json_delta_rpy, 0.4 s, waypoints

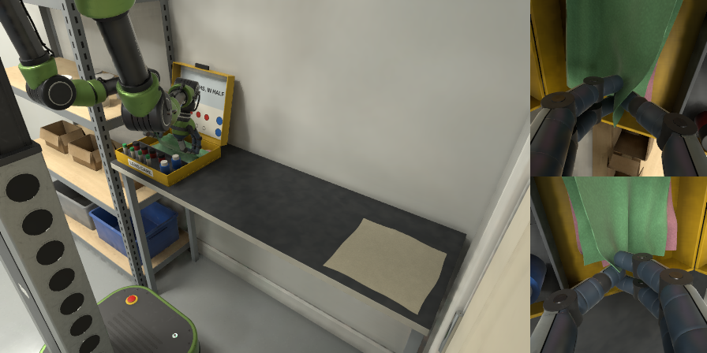R 478 27 66, 33 0 -95, 95 1 33, 0, tips 0 -2 145, 12 4 148, -12 3 146. L 480 241 64, 33 0 -95, -95 -1 -33, 0, tips 0 5 146, 12 -4 147, -12 -6 148. Base. Camera -310 -882 718, 68 50 -54, 60 -80 2

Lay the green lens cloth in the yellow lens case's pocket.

{"right": {"position": {"x": -2.7, "y": -0.4, "z": -0.5}, "grip": 0.21, "thumb": {"thumb_x": 0.0, "thumb_y": -21.6, "thumb_z": 0.1}, "index": {"index_x": 0.0, "index_y": 17.4, "index_z": -1.9}, "middle": {"middle_x": 0.0, "middle_y": 18.4, "middle_z": 0.6}}, "left": {"position": {"x": -2.7, "y": -0.3, "z": -0.2}, "grip": 0.23, "thumb": {"thumb_x": 0.0, "thumb_y": 19.8, "thumb_z": -0.6}, "index": {"index_x": 0.0, "index_y": -18.4, "index_z": -0.3}, "middle": {"middle_x": 0.0, "middle_y": -16.7, "middle_z": -1.7}}, "base": {"forward": 0.0, "left": -0.2, "turn_left": 0.0}}
